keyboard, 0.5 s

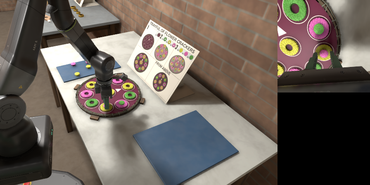R -123 697 764, 0 100 0, 25 0 -97, 38. Base. Camera 739, 3 63 77, 100 -4 0

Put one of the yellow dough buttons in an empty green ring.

> a50 r44 w68 z6
